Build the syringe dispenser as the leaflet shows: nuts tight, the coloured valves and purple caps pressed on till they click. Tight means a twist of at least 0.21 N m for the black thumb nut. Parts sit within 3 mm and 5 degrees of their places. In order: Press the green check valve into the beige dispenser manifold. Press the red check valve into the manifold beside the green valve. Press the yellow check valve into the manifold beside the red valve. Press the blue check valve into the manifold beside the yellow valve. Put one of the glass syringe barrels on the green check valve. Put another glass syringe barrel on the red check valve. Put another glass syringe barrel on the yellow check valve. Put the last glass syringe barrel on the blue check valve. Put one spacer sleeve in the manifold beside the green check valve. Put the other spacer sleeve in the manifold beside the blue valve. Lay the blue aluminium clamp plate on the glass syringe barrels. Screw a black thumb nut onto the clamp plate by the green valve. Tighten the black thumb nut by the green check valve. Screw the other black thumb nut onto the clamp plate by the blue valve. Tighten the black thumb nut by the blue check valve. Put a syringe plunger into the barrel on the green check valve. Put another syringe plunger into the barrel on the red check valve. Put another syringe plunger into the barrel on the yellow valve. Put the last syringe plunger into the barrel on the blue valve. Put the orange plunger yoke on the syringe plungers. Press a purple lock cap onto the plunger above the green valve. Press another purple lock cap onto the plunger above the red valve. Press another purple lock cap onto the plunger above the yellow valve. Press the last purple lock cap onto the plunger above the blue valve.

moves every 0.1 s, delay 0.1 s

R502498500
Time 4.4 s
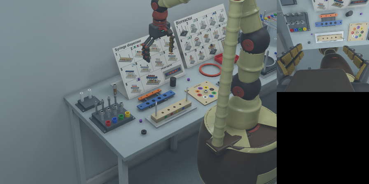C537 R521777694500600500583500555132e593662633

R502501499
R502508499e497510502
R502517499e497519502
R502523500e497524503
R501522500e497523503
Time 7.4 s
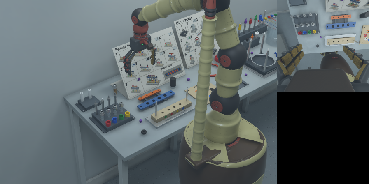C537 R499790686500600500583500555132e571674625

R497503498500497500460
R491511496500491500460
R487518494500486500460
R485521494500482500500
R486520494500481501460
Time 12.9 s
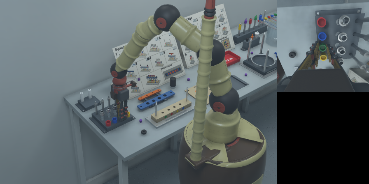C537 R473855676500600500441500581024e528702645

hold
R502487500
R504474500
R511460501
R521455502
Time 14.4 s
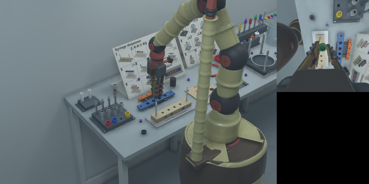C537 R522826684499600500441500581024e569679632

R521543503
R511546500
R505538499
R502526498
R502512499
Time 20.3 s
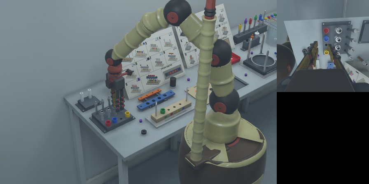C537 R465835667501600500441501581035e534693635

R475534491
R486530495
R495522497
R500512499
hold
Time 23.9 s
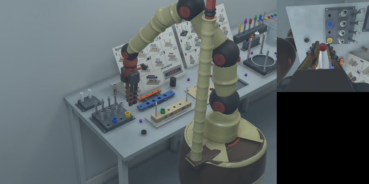C537 R492827676499600499441500581024e555684634

R555494519
R555497518e523492502
R554502518e518495504
R553508518e514498507
R549517517e508504512
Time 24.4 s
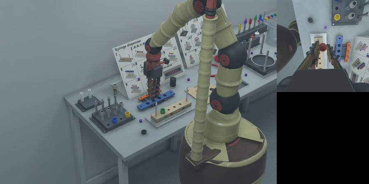C537 R519827685499600499441500581024e568680634

R542525514e502508518
R531535510e493513525
R520538507e487517529
R511533503e486515526
R504524500
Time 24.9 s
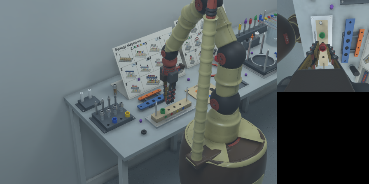C537 R535843691500600499441501581024e566686646

R502512499
hold
hold
hold
R501504500
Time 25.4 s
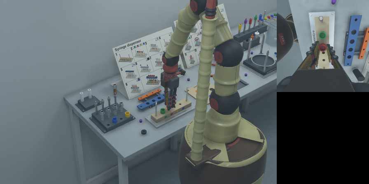C537 R536847691500600500441500581024e564687648

R500509500
R500512500
R501511500
R502511500
R502510499
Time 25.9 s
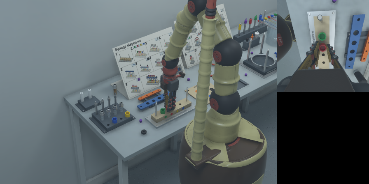C537 R536852691500600500441500581024e562690652

R501510499
hold
hold
R501505499
R501500499
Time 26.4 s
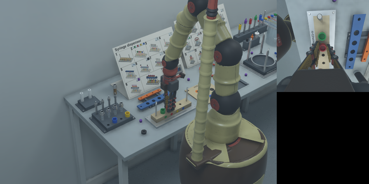C537 R536852691500600500441500581024e561691652

R501498499
R501497499
R501496499
hold
hold
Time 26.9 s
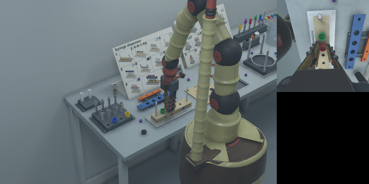C537 R536852691500600500441500581024e562690651

R501496499500500501511
hold
R501496499500500500500
hold
hold
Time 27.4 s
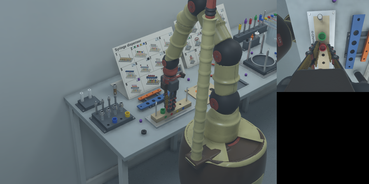C537 R536852691500600500441500581033e562690651

hold
hold
hold
hold
R501488500
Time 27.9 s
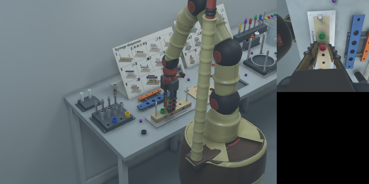C537 R536852691500600500441500581035e562690651

R501476500
R498462500
R495456498
R485456497
R474463495
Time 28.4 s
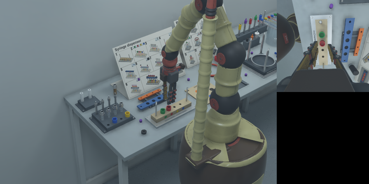C537 R534836691500600501441499581035e568683641

R462475494
R453486492
R449497491
R449503490
R450509490
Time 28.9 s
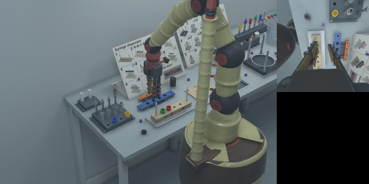C537 R509828687501600500441500581035e560682637

R451513490
R453519490
R456524491
R465530493
R474533495
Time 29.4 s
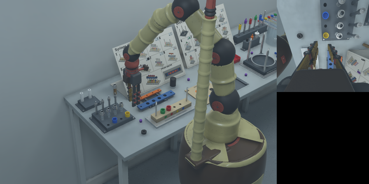C537 R487837683501600500441501581035e546689641

R486530497
R495522498
R501511498
hold
hold
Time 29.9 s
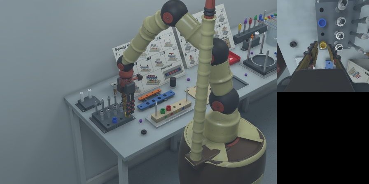C537 R481849682500600500441500581035e536697646

R501499500
hold
hold
hold
R501499500
hold
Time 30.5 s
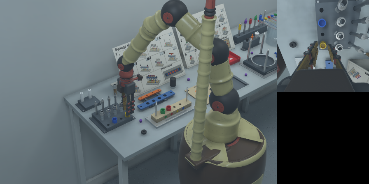C537 R481849682500600500441500581035e536697646

hold
R501498500
hold
R501502500
R502509500
R502513501
R501512501
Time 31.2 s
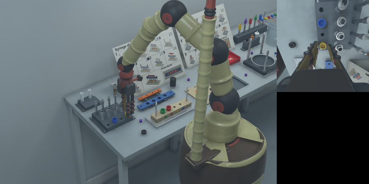C537 R481852682500600500441500581035e534700647

R501507500
hold
hold
hold
R501499500500500500465
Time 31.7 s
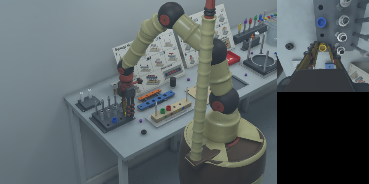C537 R481855682500600500441500581035e533701648

hold
hold
hold
hold
hold
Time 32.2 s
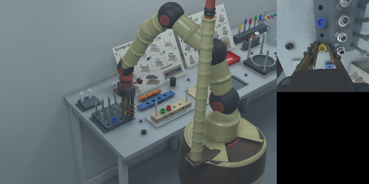C537 R481855683500600500441500581031e532701648

hold
hold
hold
hold
hold
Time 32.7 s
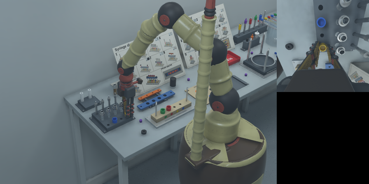C537 R481855683500600500441500581024e532701648

hold
hold
hold
R502498499
hold
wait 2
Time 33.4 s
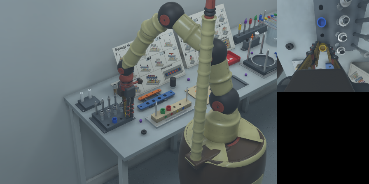C537 R481855682500600500441500581024e533701648

R501487500
R503474500
R509461502
R518456504
R531458507500500500500
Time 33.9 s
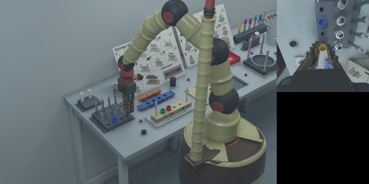C537 R484844683500600500441500581024e541693644

R541465510
R549475512
R553482513
R555489513
R556493513
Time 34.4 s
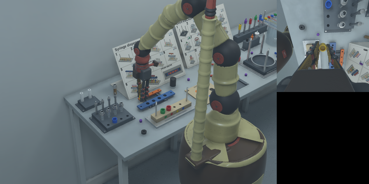C537 R506830688499600500441499581024e560683639

R557498513
R557503513
R554511513
R550519512
R540529509
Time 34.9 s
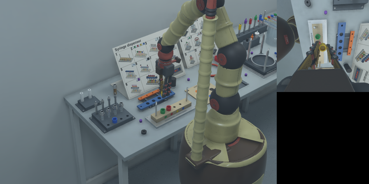C537 R534832695499600500441499581024e570682640

R530535506
R517531503
R508523501
R503512499
hold
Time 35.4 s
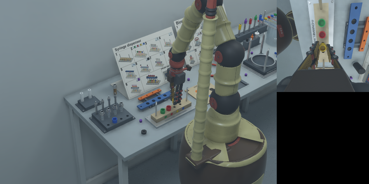C537 R544847697500600500441500581024e568688650

R501499499
hold
hold
hold
R501499500
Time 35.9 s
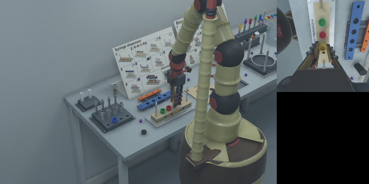C537 R544847697500600500441500581024e568688650

R500499500
hold
hold
hold
R501503500
R501508500
